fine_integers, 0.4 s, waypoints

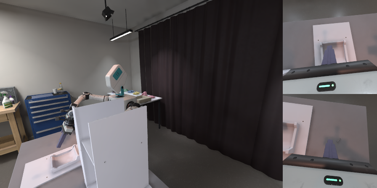R 620 -204 120, 49 -6 -87, -13 -99 0, 0. L 694 114 160, 49 -10 -87, -6 -99 8, 0. Base. Camera 761 1102 703, -66 -72 -22, -73 68 -3
61971,-20407,11994,30014,-1928,7913,0,69448,11389,16014,29479,-612,7736,0,0,0,0

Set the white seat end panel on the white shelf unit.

66404,-14044,8253,30000,-2148,7918,0,68260,17230,10375,29938,-1220,7948,0,-4,-6,-1
